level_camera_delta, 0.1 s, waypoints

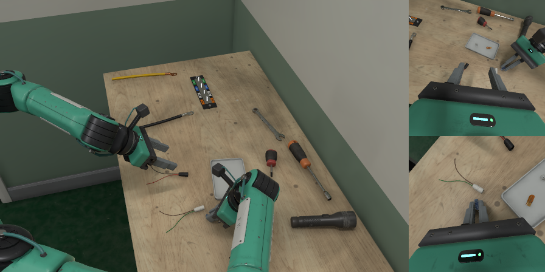R 17 928 673, -50 83 25, 44 -1 90, 9. L -102 807 772, 69 67 27, 36 1 -93, 60. Camera 944, 0 69 73, 100 1 0

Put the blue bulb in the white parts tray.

R501489503501500500491 L500501499500501500500
